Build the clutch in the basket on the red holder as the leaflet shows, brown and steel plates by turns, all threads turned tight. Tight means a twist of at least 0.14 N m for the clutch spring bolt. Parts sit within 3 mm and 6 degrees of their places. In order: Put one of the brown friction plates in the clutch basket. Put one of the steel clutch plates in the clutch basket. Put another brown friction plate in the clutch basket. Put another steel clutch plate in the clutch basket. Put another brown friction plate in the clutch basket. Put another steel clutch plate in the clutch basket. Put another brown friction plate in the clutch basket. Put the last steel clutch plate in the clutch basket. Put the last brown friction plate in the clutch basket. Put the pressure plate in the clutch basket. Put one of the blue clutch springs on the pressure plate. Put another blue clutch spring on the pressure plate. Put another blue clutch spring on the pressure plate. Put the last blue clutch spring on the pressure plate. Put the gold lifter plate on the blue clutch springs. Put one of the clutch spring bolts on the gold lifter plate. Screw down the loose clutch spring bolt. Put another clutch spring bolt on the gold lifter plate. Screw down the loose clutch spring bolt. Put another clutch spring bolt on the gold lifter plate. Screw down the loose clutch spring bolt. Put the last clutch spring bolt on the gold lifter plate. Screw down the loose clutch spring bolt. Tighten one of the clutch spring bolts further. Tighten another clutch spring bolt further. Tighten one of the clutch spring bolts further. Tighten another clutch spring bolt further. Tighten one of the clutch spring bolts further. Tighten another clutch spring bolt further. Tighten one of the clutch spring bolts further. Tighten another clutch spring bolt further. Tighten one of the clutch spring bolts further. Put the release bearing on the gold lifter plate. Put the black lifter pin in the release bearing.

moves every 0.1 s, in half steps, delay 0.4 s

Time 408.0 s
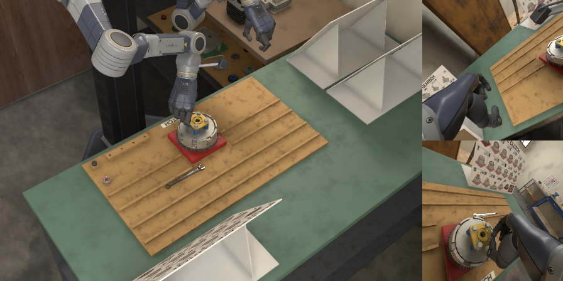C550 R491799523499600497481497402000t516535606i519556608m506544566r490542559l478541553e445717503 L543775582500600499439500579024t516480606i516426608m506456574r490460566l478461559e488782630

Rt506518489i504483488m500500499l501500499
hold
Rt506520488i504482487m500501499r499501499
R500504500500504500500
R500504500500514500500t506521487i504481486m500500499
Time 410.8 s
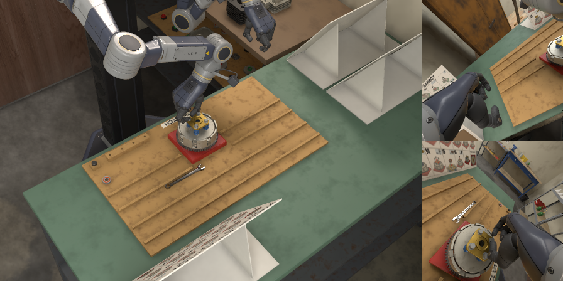C550 R491797522498600498430497429005t513532606i518560608m506545563r490542556l478542551e450721507 L543775582500600500439500579024t516480606i516426608m506456574r490460566l478461559e488782630

R506500491500402500500t501500500r500500502l500500502e443446472
R506498493500402498500r500500502l500500502e434438474
R506498493500402498500r500500502e431438479
R506498493500402500500r500500502e441434490
R508498492500402498500e448438496
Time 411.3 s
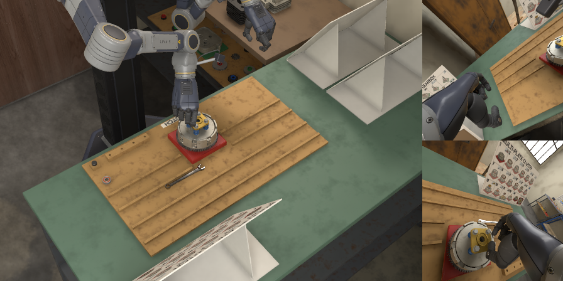C550 R493796520500600497516497401006t517532606i518562608m507544573r490541562l478540557e440709500 L543775582500600499439500579024t516480606i516426608m506456574r490460566l478461559e488782630

R508498492500402498500l501499501e459450500
R506498491500400498500r500499501
R508498492502400499500
R508498492502402500500
R508498494500410500500e520512501
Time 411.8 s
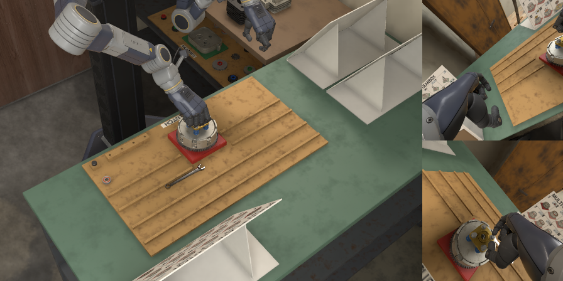C550 R495796518502600498585497448006t517532606i518562608m506543574r490541565l478540559e425692496 L543775582500600499439500579024t516480606i516426608m506456574r490460566l478461559e488782630

R505502495500444498500e508528494
R502510499502482500500
R500512500
R500510502
hold
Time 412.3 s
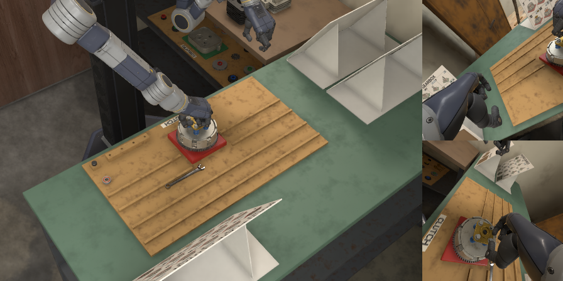C550 R497796516503600501592497539006t517532606i518562608m506543574r490540566l479539560e424687497 L543775582500600500439500579024t516480606i516426608m506456574r490460566l478461559e488782630

Ri499501500
hold
hold
Rt500505500i500496500
R502502500
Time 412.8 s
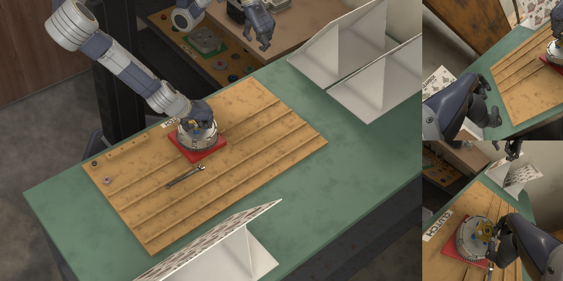C550 R497799516503600502584497553006t517532606i518562607m507543574r490540566l479539560e425690496 L543775582500600500439500579024t516480606i516426608m506456574r490460566l478461559e488782631

Ri500496500
R500500500t500498500i500496501
R500502500i500496501
R500504502500502500500i500496501
R498506501t501503498i501497498r500500499
R496508499500506500500m500500499r500501498l500500499
R496508499500516500500t500505498i500498499m500500498l500501498
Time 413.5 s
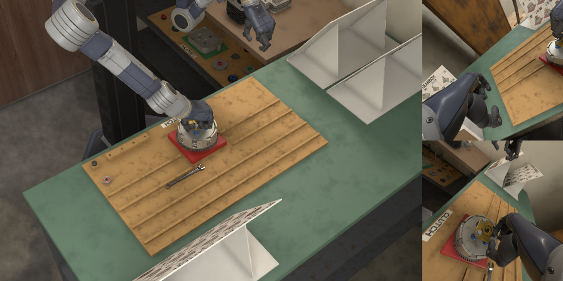C550 R497799515503600502585497553000t517535606i518557607m507543574r490540566l479539560e425691496 L543775582500600500439500579024t516480606i516426608m506456574r490460566l478461559e488782631

R496506501498526500500t500504499r500500498
R498506501498532500500t500504499i500495499m500500498r500500498l500500498
R498504501500532500500t501504499i501494497m500500498
R498502501500532500500
R498504501500534500500t502505498i502492496m500500498r500500499l500501499
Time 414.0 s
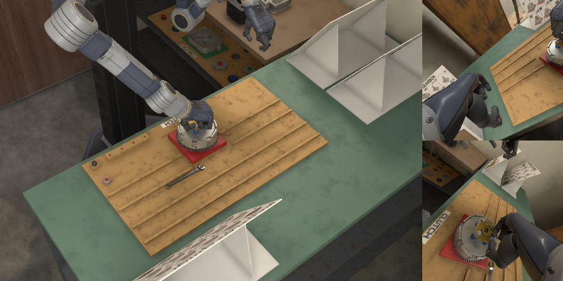C550 R498799515503600502588496548000t518535605i519556607m507543573r490541565l479539559e424691496 L543775582500600499439500579024t516480606i516426608m506456574r490460566l478461559e488782631

R498504501500534500500
R498504501500530500500t502507497i501491495r500501499
R500504502500520500500
Rt503508497i502490494m500500499r500500499l501500499
hold
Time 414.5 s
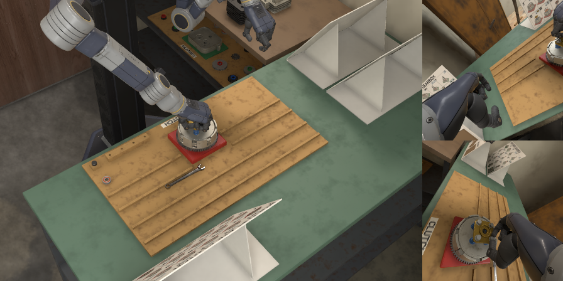C550 R497799515504600500597496523000t516535605i519556608m507543570r490540563l479539557e422690496 L543775582500600500439500579024t516480606i516426608m506456574r490460566l478461559e488782631

Rt503509496i502489493r500500499
R499504504502502500500
R499502506502514500500t502511496i500488493m500500499r500501499l500500499
R499502506500526500500
R499504504500532500500t504512495i501487492e510504500
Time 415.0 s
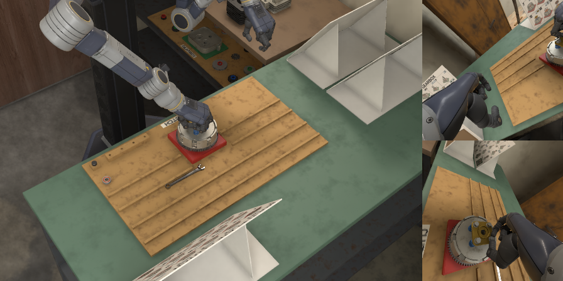C550 R497799515504600500600496506000t517535605i521556608m507544569r490541561l479540555e422690495 L543775582500600500439500579024t516480606i516426608m506456574r490460566l478461559e488782631

R499504504500534500500
R499504504500532500500t505514493i503486491m500501499r499500499e503516497
R499504506500532500500e494526492
R499504506500532500500e494536492
R501504506500530500500t505515492i503485490m500500499r500500499l500501499e494540492
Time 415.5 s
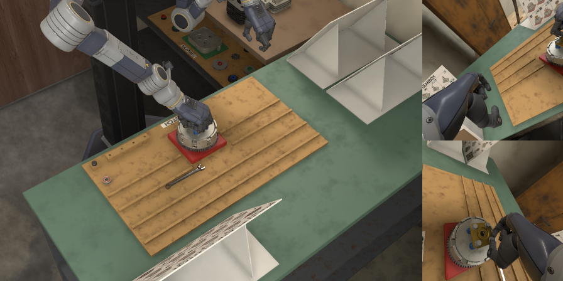C550 R497799515504600500599496490000t515535606i519556608m507543568r490542560l479540554e423690496 L543775582500600500439500579024t516480606i516426608m506456574r490460566l478461559e488782631

R501504506501520502500
Rt506516491i503485489r500501499
R501504506500502500500
Rt506518491i503484489m500500499r500501499l501500499
hold
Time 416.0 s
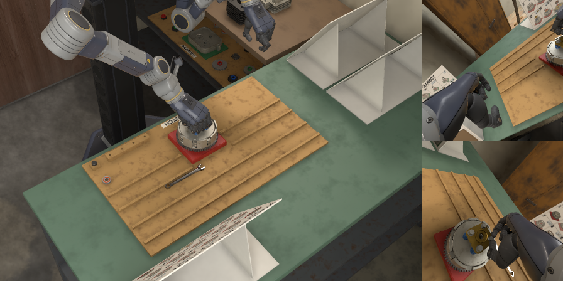C550 R497799514504600498593496463000t515535606i519555607m507544567r490541559l479540554e422696494 L543775582500600500439500579024t516480606i516426608m506456574r490460566l478461559e488782630

R501504506500502500500t507519490i504483488r500500499l500500499e497512497
R502504509500512500500e497532497
R502504509500526500500t507520489i504482487m500500499r500500499e495546495
R500504508502532500500
R500504508502532500500t508521488i505481486
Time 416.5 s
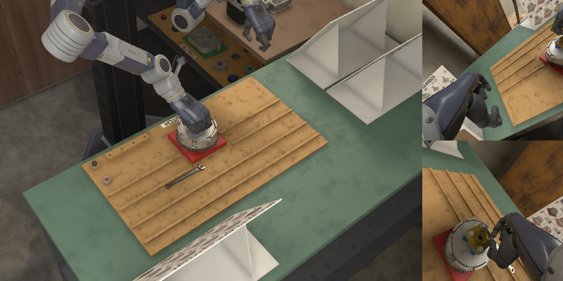C550 R497799514503600498591496458000t515535606i519555607m507544565r490542558l479541553e422697494 L543775582500600500439500579024t516480606i516426608m506456574r490460566l478461559e488782630

R502504509500532500500
R502504509500532500500t508522486i505481485m500501499r500501499l500501499
R502504509500534500500e531524507
R502504509500532500500e533516508
R502504507502520500500e518512504
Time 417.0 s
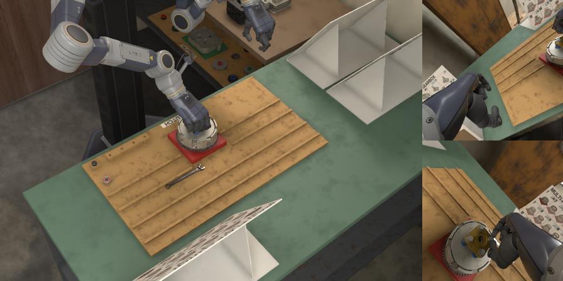C550 R497799514503600498581497442000t515535606i519555608m507544564r490542557l478541552e421705493 L543774582500600500439500579024t516480606i516426608m506456574r490460566l478461559e488782630

hold
hold
hold
R504504507500500500500t505512494i502489493
R504502507t500501500i500499500
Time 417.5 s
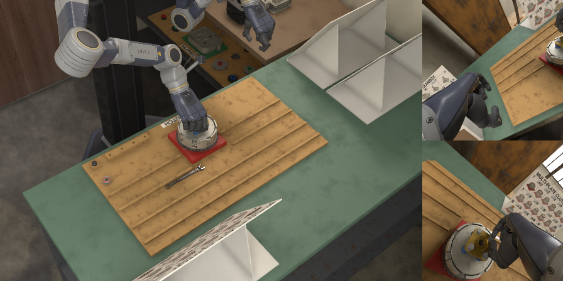C550 R496799514502600497561496421000t514535606i519555608m507545563r490543556l478542551e426709495 L543775582500600500439500579024t516480606i516426608m506456574r490460566l478461559e488782630

R504494507t500498500i500501500
R504486509500492500500t500497501i498503500
R504482517498456500500t500496500i499504500e477468494
R504484526498420500500t501498500i499506500m500499502r500499502l500499501e463446493
R501492529500404500500t502500500m500499505r500498503l501498503e467438498
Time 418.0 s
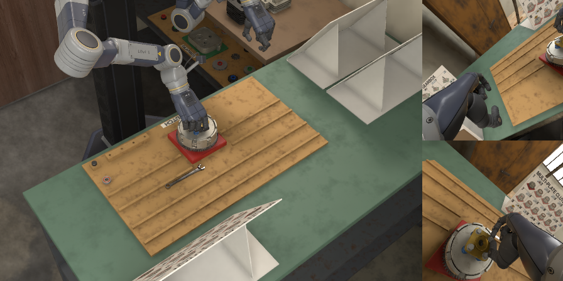C550 R496799514502600497561497421000t514535606i520555608m507545563r490543556l478542551e426709495 L543774582500600500439500579024t516480606i516426608m506456574r490460566l478461559e488782630

R501498529502398500500t503500500m500500506r500497504l501498506e485430505
R503498530502396500500t502500500m499500506r500499506l501499503e519426517
R505498532500396498500m499500505l500500502
R505498532500398498500t501500500m500499504r500500504l500500502
R503498530502404500500m500500502e563472528
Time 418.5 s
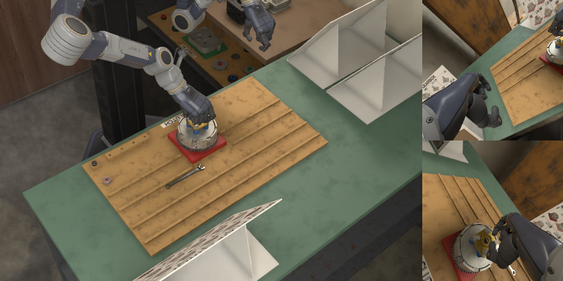C550 R498796520503600498595497470006t515532606i518562608m507544567r490541559l478540553e421699494 L543774582500600499439501579024t516480606i516426608m506456574r490460566l478461559e488782630

R502504519502440500500m500500502r500500502
R497512505r500500501l500500501
R498512501
R498508500500500500500l501500501
R498504501
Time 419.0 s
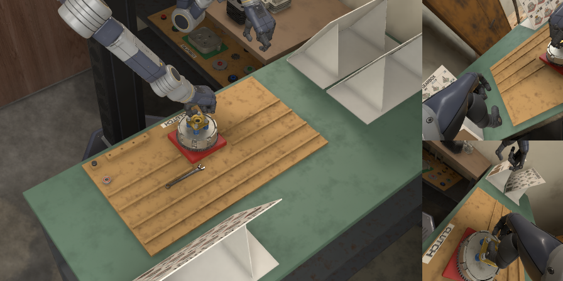C550 R500796528503600501582497558007t517531606i518562608m506544573r490540565l478540558e432684500 L543775582500600500439500579024t516480606i516426608m506456574r490460566l478461559e488782630

hold
R500502502l500499501
hold
Rt500504500i500496500
R498502501t500505500i500495500
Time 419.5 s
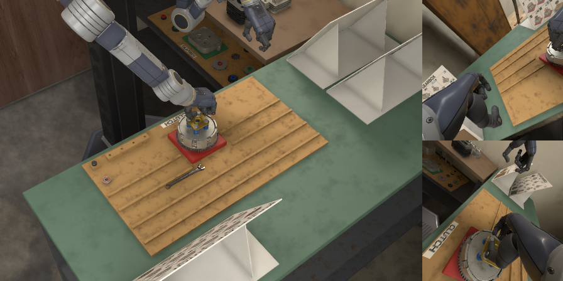C550 R499799528503600502580497560007t517532606i518562608m506544574r490540566l479540559e434687500 L543775582500600500439500579024t516480606i516426608m506456574r490460566l478461559e488782630

Ri500495500
Ri501495500
Rt500497500i500495500
Rt501501499i501496498
Rt501502498m500500498r500500499l500501499
Rt501505498i501497497r500500498l500501498
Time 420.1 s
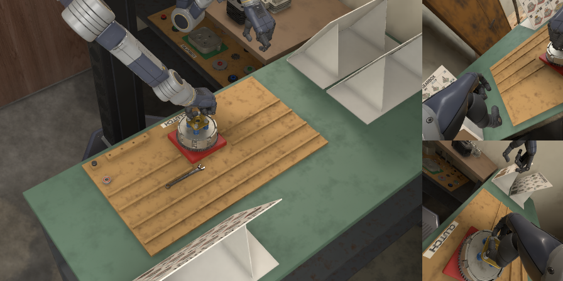C550 R499799528503600502580497560001t517535606i518558608m506544574r490540566l479539560e434686500 L543775582500600500439500579024t516480606i516426608m506456574r490460566l478461559e488782630

Rm500500498
R498502501i500496498r500500498
R498504501500502500500t500503499m500500499l501500499
R498506501
R498506501500506500500
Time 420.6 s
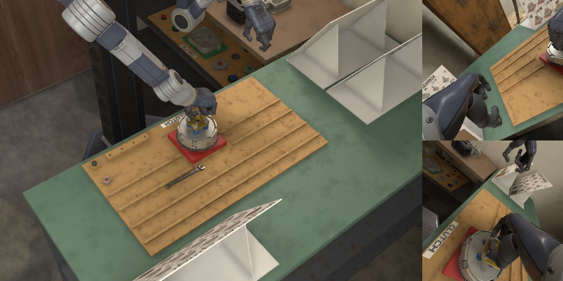C550 R499799528503600502580497560000t518535606i519556608m506544573r490540565l478540559e434687500 L543775582500600500439500579024t516480606i516426608m506456574r490460566l478461559e488782630

R498508501500516500500
R498506501500528500500
R498506501500534500500
R498506500500534498500
R498506500500534498500
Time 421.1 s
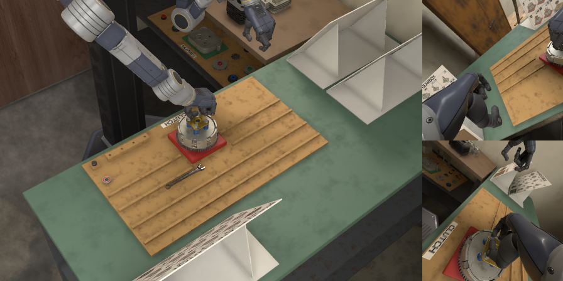C550 R499799528503600502581497559000t517535605i518557608m506544572r490540563l479540557e434687500 L543775582500600499439500579024t516480606i516426608m506456574r490460566l478461559e488782630

R498506501500536500500
R498506501500536500500
R498506501500532500500
R498506501500520500500
Rt503503500i501495498m500500499
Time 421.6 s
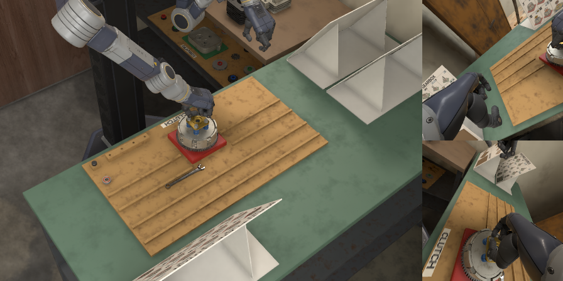C550 R499799528503600501594496533000t516535605i518557608m506544572r490540563l479540557e429689497 L543775582500600500439500579024t516480606i516426608m506456574r490460566l478461559e488782630

R499506504500502500500
hold
R499504504500502500500
R499506504500514500500
R499506506500528500500e495526495
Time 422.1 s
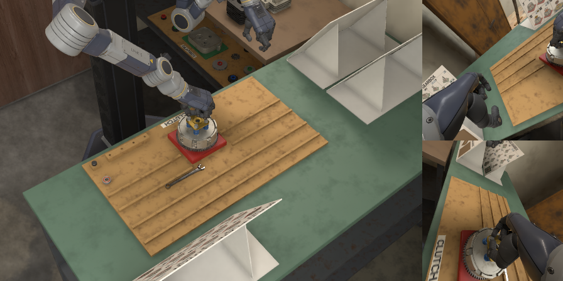C550 R499799528504600500599496512000t516535605i519557608m506544571r490540563l479540557e425693495 L543775582500600500439500579024t516480606i516426608m506456574r490460566l478461559e488782630

R499504506500534500500
R499504504500534500500t503505499i501494497m500500499r500501499l500500499
R497504503500534500500
R497502503500534500500t502507498i501494497
R497502503500534500500
R497502503500532500500t502508497i501492496m500500499r500500499l500500499
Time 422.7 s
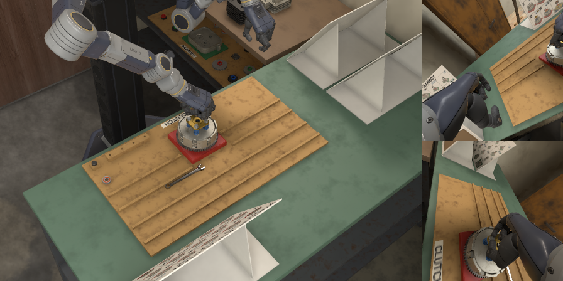C550 R499799528504600500600496494000t517535606i519556607m506544571r490540563l479540557e423697494 L543775582500600500439500579024t516480606i516426608m506456574r490460566l478461559e488782630

R497504503500520500500
R499504504500508502500t503509496i502491495
hold
Rt503510495i502490494m500500499r499500499
R499504504500502500500e506500501
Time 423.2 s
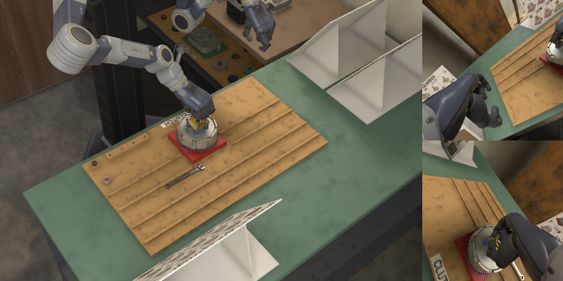C550 R499799528504600499593496464000t517535606i519556608m506544570r490541562l479540556e423707494 L543775582500600500439500579024t516480606i516426608m506456574r490460566l478461559e488782630

R497502503500514500500t503511495i502489494m500500499l500501499e510510502
R498502501500528500500t503512494r500501499
R498504501500534500500t503513494i502488493m500500499
R497504503500534500500e523528508
R497504503502534500500t503514493i502487492m500500499r500500499l501500499
